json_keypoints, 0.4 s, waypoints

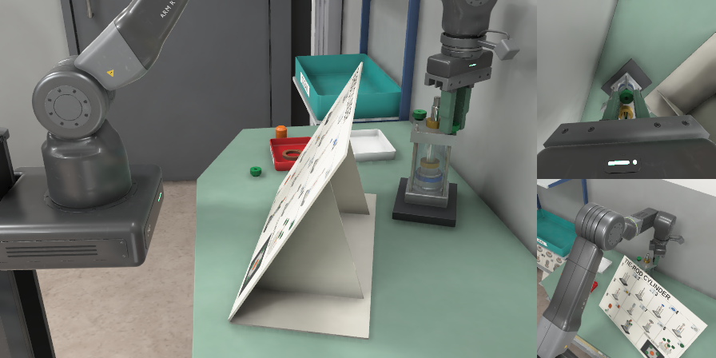R 702 -29 178, 0 0 -100, -83 -55 0, 23. Base. Camera 373 -956 531, 1 90 -44, 100 -2 -2
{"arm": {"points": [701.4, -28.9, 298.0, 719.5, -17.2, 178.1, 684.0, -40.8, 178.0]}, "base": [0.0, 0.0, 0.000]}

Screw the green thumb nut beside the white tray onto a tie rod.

{"arm": {"points": [701.7, -28.7, 298.3, 711.1, -32.8, 178.3, 692.4, -25.3, 178.3]}, "base": [0.1, 0.1, 0.000]}
